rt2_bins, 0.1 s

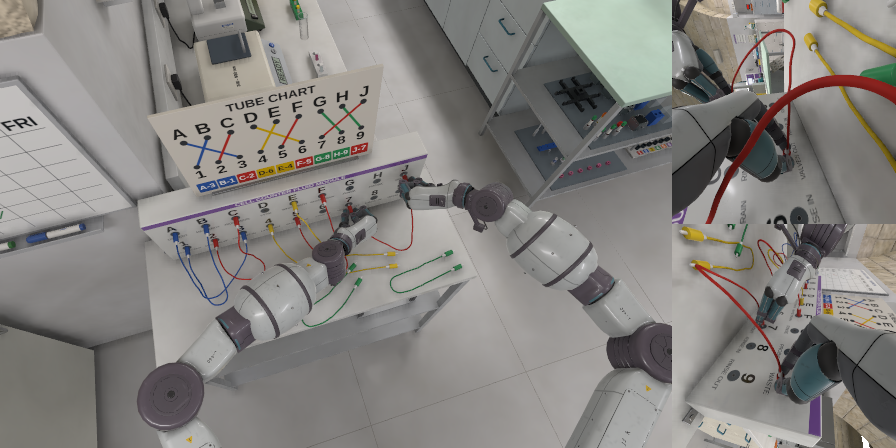R 944 -324 1044, 86 3 -51, -1 100 4, 0, tips 22 45 153, 24 72 156, 9 56 79. L 947 -161 946, 86 -3 -51, 0 100 -6, 0, tips 22 -42 153, 26 -70 155, 9 -56 78. Base. Camera 428 47 2002, 42 -13 -90, -29 -96 0

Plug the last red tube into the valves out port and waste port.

0 128 128 128 128 128 128 255 128 130 127 128 126 127 128 128 128 128 128 128 128 128 128 255 128 128 128 128 128 128 128 128 128 128 128 128
